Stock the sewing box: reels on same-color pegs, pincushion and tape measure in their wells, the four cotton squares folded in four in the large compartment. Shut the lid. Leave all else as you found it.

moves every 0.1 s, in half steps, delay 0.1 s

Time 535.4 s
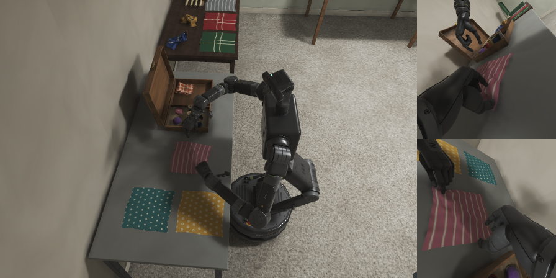C552 R469855539500600501430500428024t515520624i515574626m506543574r490540566l479539559e534821615 L488879487483591537537541417022t515478624i515427626m507457574r490460566l479461559e561850397

L519500490
L519500492t501504501
L519500492
L516500494t501505500
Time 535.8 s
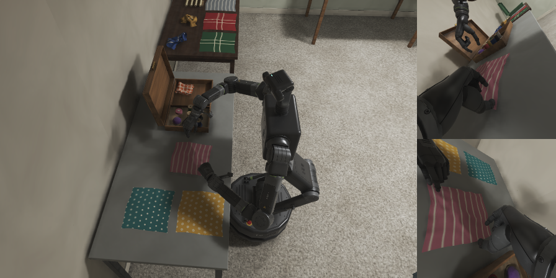C552 R469855539500600501430500428024t515520624i515574626m506543574r490540566l479539559e534821615 L492879485483591537537541417021t515478624i515427626m507457574r490460566l479461559e564849394

L510500497
Lt500505500
hold
Lt500504501
L500498500
L500496500498498500500
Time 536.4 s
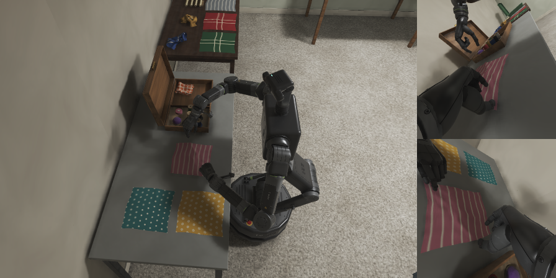C552 R469855539500600501430500428024t515520624i515574626m506543574r490540566l479539559e534821615 L493879484483591537537541417023t515480624i515427626m507457574r490460566l479461559e565848394

L500492500496498498500
L500482502494496497500
L500472502489494495500t500499500
L496466502487490495500t500497500
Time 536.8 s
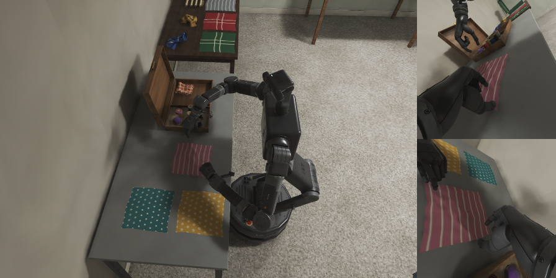C552 R469855539500600501430500428024t515520624i515574626m506543574r490540566l479539559e534821615 L493877484484593534540537416026t515483625i515427626m507457574r490460566l479461559e563848394

L492466505487488493500
L484472506489484493500
L478482506489482491500
L475486508489480491500
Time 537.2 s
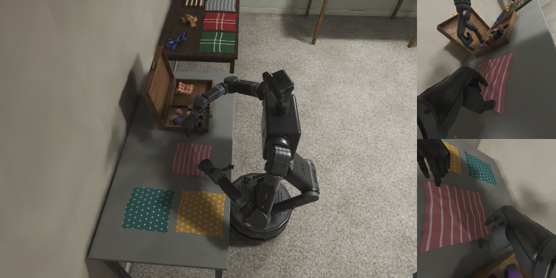C552 R469855539500600501430500428024t515520624i515574626m506543574r490540566l479539559e534821615 L491871485486596524549528418024t515480625i515427626m507457574r490460566l479461559e558849397

L473488509491480491500
L473488509491482493500
L473488507491482493500
L473488507489482493500
